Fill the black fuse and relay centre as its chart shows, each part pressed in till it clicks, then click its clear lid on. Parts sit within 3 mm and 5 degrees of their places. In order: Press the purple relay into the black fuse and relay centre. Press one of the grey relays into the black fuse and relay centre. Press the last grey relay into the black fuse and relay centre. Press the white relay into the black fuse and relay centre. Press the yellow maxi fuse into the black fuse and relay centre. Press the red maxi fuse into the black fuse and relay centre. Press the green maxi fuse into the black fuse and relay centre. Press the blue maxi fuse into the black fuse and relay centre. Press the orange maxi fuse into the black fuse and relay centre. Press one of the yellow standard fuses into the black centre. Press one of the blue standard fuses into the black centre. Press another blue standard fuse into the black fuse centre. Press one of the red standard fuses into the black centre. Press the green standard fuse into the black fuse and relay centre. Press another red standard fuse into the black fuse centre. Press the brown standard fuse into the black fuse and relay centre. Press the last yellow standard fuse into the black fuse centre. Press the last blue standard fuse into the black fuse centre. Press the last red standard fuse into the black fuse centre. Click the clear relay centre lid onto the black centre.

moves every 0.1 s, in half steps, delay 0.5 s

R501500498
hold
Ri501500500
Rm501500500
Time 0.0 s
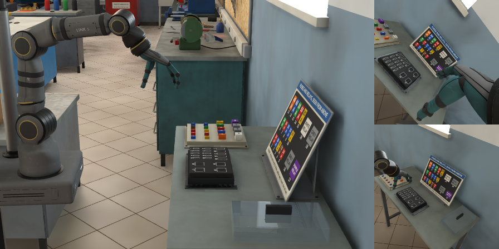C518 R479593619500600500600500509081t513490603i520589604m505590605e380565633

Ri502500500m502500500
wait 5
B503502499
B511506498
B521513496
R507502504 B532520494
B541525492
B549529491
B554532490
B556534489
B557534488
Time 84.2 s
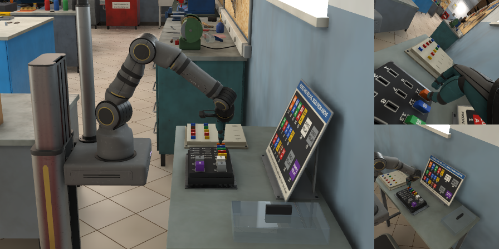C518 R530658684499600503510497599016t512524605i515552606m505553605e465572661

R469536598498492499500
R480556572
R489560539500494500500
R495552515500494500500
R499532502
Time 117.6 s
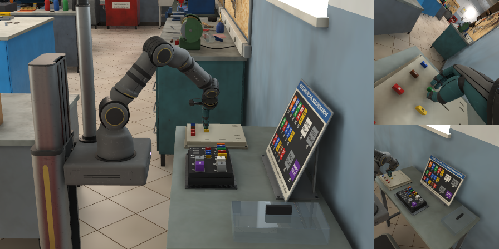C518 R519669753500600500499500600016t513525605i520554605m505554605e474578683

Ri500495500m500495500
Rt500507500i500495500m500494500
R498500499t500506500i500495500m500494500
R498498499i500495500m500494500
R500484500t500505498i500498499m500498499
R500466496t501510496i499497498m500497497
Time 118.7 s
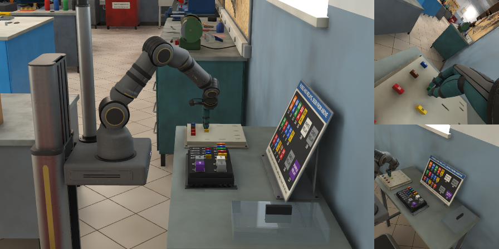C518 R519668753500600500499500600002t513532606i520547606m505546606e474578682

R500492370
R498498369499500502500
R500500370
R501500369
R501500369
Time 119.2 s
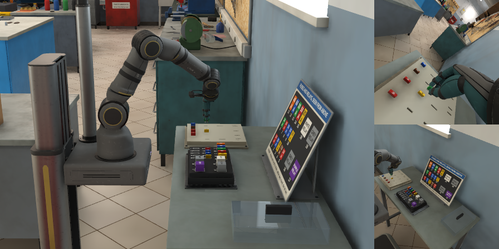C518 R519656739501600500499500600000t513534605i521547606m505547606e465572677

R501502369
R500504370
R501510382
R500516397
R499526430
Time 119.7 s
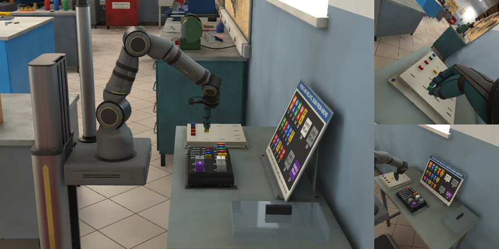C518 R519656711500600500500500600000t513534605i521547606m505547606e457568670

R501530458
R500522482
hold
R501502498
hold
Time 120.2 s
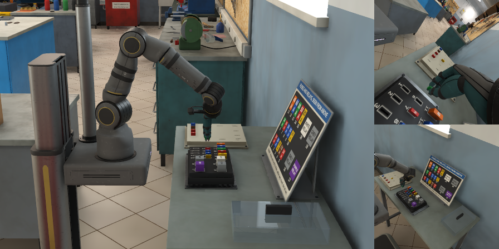C518 R518658684500600500500500600000t513534605i521547606m505547606e457568664

Rt502514495i498493497
hold
hold
R500500500
hold
R502500501
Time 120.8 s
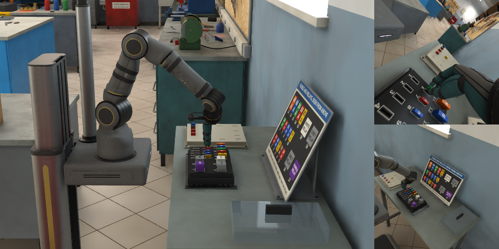C518 R518661682500600500499500600000t513534605i521547606m505547606e459569663

R502500501
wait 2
R500500496507498499500
R502502492512496499500
R502506492512496499500
R502510496
R501510498
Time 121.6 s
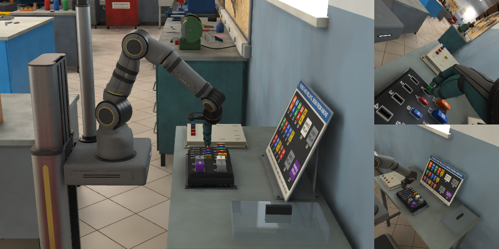C518 R518661682500600500499500600000t513534605i520547605m505547605e459569663

R500508500
hold
hold
hold
R501506498t502519492i498491497m500491496
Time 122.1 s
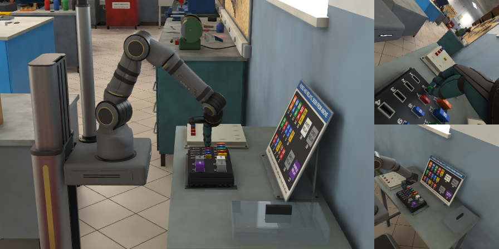C518 R519662681500600506497494600000t513534605i520547605m505547605e460570662

R501508498t503521491i498490496m500490495
R500512500
R500514500
R500518500
R500520500t502521490
hold
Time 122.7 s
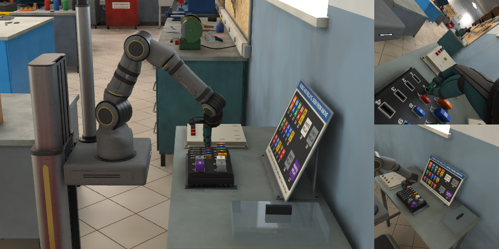C518 R519663681501600506497494600000t513534605i520547605m505546605e461570662

hold
hold
R500506500t501511496i499495498m499495498
R500502500t500500501i500500501m500499500
Rt500499500i500501500m500501500
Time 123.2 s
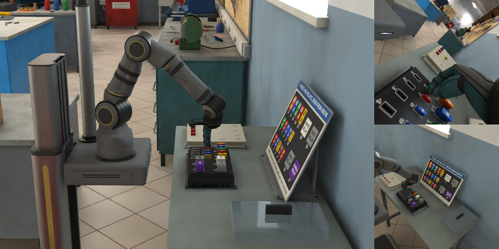C518 R519665681501600506497494600000t513534605i520546605m507546605e462571661

R501500498t500499500i500502500m500502500
R501494498t500499499i500502499m500502499
R500486500t500498500i500503500m500503500
R497472510t500494499i500505500m500505500
R492466525497500501500t500496499i500503500m499503500
R486470555t500497500i500501500
R478482585497502501500t500497500i500501500m499502500
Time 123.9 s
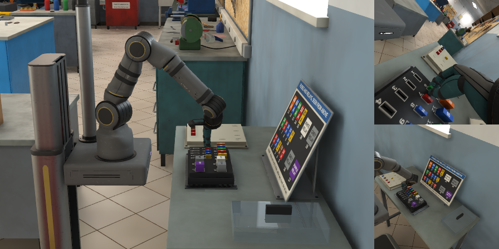C518 R519664681501600506497494600003t513532605i520548605m507547605e462571661

R472492609498502499500
R468496618498502499500
R466498622
R465500623497500501500
R468504623
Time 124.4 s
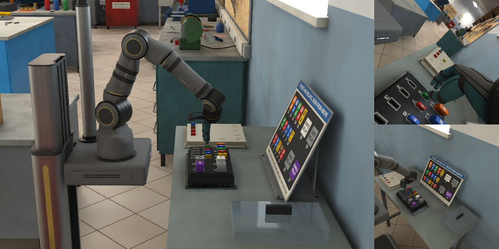C518 R517659685500600505497495600012t513527604i521552605m506552605e458569664

R470510619497502501500
R475526599
R480542577
R488550543500500500500
R496546518498500499500
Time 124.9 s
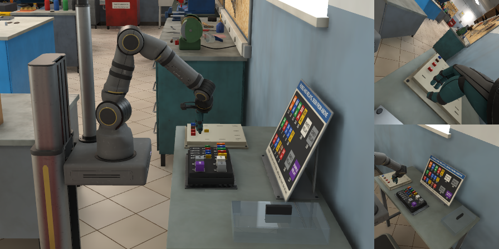C518 R510658714500600502498498600016t513525604i521553605m506554605e452567671

R498528504
R501512498
R501502498
hold
hold
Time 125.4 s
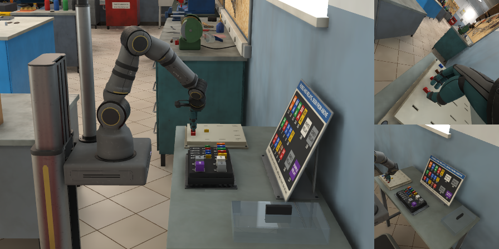C518 R506665731500600501499499600016t513525604i521553605m506554605e457568674

R501500498t500505500i499495500m500495500
R501502498
Ri500495500m500495500
Rt500504500i500495500m500495500
Rt500504500i500495500m500495500
R501498498t500504500i500494500m500495500
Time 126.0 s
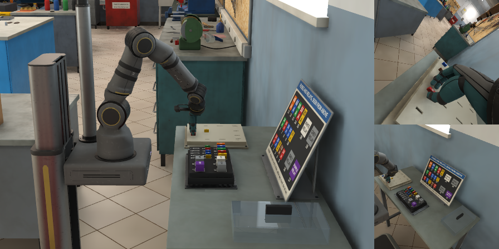C518 R505669732500600500499500600016t513525604i521553605m506554605e460569674

R501484498t500501500i500498500m500499500
R501466494t500506498i499497498m499498498
R503444477t501511496i498495497m499496497
R503434454t502514495i499497498m499495497
R503444421i499498498
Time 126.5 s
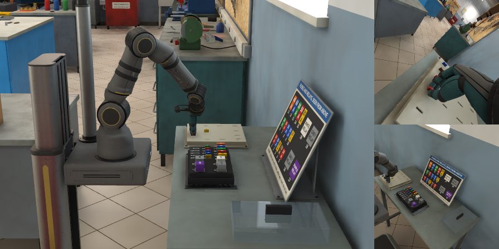C518 R505669732500600500499500600004t513530605i520546606m506547605e460569674

R504462393t502515495i499496498m500493498
R507482374i499495498
R508492368
R506498367
R506500367499500502500
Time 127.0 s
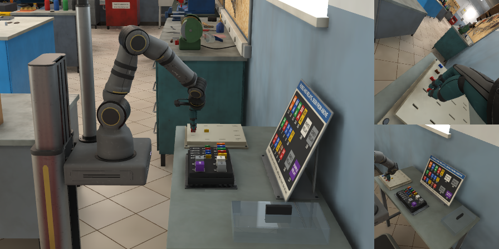C518 R506661729501600500499500600001t512531605i520543606m505546605e453567674

R504502366
R506502367
R506502367
R505504369
R505510377
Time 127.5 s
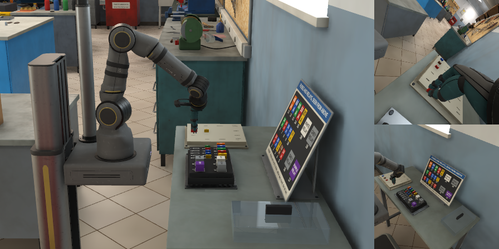C518 R507656703501600500499500600000t512530605i520542605m506545606e445565671

R505518395
R503526426
R502530456t504515495i499497499
R501524480
hold
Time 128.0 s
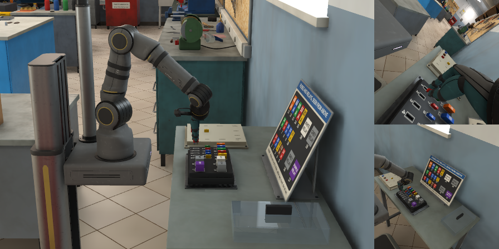C518 R507656674500600501500499600000t512530605i520542605m506545606e448566666

hold
hold
R502498501507512504500
R503500499513522506500
R503504499513522504500
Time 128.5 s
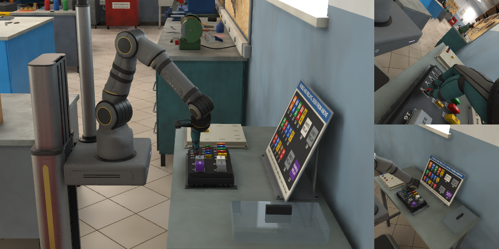C518 R508661659500600500499500600000t513531605i520543606m506545606e454568660

R501510498
R501510498
R500508500
hold
hold
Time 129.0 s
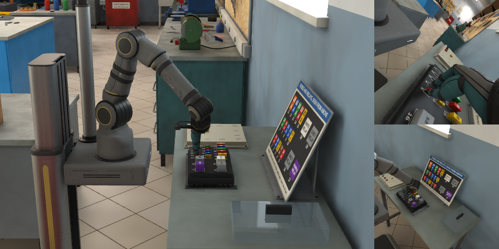C518 R508661659498600503505497600000t513531605i520543606m506545606e455569660

hold
R500506500t503521492i498493497m498491495
R500508500t503522490i498492496m498490494
R500512500t503523490i498491496
R503516499t504522490i498492496
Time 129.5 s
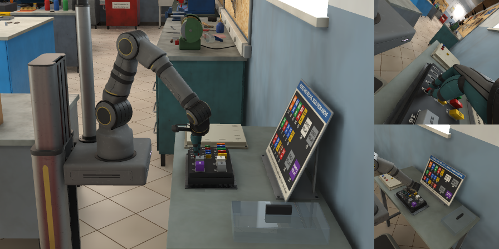C518 R508663659498600507511493599000t513531605i520543606m506545606e456569659

R503518499
R503520499
hold
hold
hold
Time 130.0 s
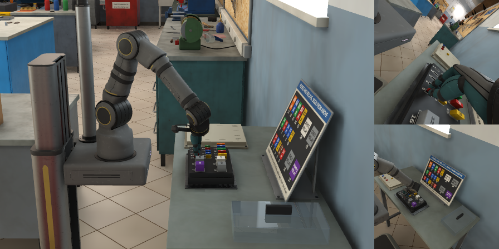C518 R508663659498600507511493599000t512531605i520542606m505544605e456569658

R502508501t502511497i500496499m500495498
R502504501t500500501i500501500m500499500
R502502501t500499500m500501500
R501500498t500499500i500502501m500502500
R501494498t500499499i500503501m500503500
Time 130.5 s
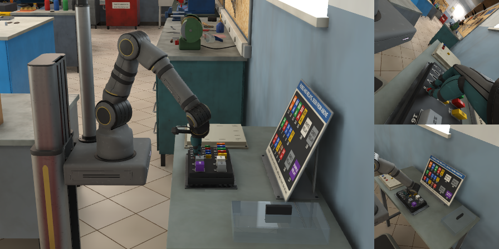C518 R508664659498600507511493599000t512531604i519542606m505544605e457569658

R500486500t500499499i500504501m500503500
R501472512500498500500t501496499i500511500m500505500
R500464531i500509499
R498470566497496501500t501498500i501507499
R497484599i501503499m500502500
R497494623498496499500i501502500m500503500
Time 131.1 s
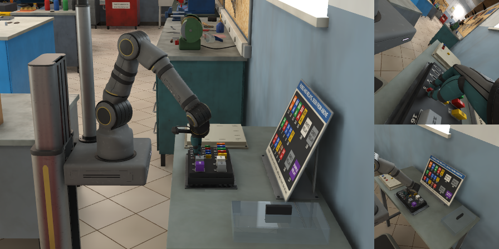C518 R508664659498600507511493599005t512528605i519544606m505547605e457569658

R497498632498496499500i500501500
R496498634
R495500636498496499500
R495500636
R494500638499496497500
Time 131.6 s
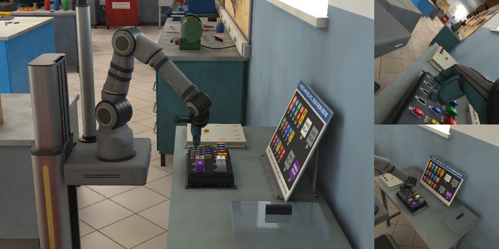C518 R508658672498600505509495599015t513525604i520553605m505552605e451567663

R495498636
R497498637501496498500
R497500637500496500500
R497500637
R497502637498498499500
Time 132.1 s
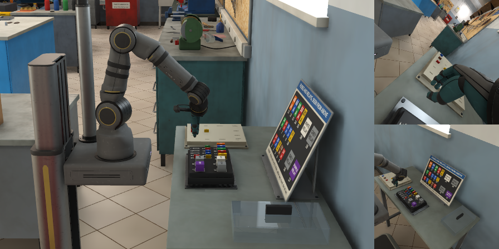C518 R507658701498600503506497600016t513525604i520554606m505554605e447566670

R497506632499496497500
R497524617
R498542593501496498500
R500550558
R500548527499498497500
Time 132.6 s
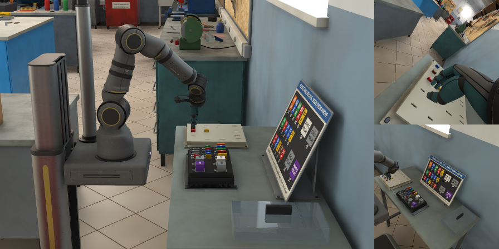C518 R506658731498600502503499600016t513525604i520554606m505554605e452567674

R502532505
hold
hold
hold
hold
